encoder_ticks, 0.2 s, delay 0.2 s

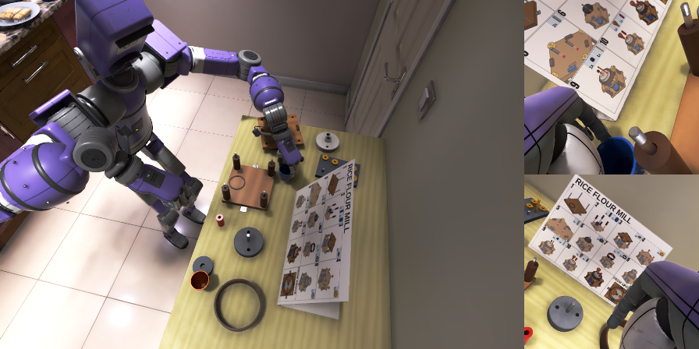R joints 152 68 -95 120 95 -76 35, 458 -215 1163, -1 0 -100, 94 34 -1, 18, tips 15 24 124, 15 70 125, 6 43 74, -10 40 66. L joints 90 51 -69 98 59 -58 25, 583 180 903, 0 0 -100, -92 40 0, 31, tips 15 -15 124, 15 -78 125, 6 -44 67, -10 -41 59. Torso joints 422. Base. Camera 806 -394 1786, -27 48 -83, 86 51 1
3773,2820,964,3408,3124,1180,2442,18,15,24,124,15,70,125,6,43,74,-10,40,66,3072,2623,1265,3167,2716,1390,2332,31,15,-15,124,15,-78,125,6,-44,67,-10,-41,59,422,0,0,2048

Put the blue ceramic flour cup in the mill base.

3773,2821,964,3408,3124,1180,2441,17,15,24,124,15,70,125,6,43,74,-10,40,65,3110,2628,1287,3185,2750,1338,2328,16,16,-26,123,16,-68,124,6,-45,63,-10,-42,57,422,0,0,2048
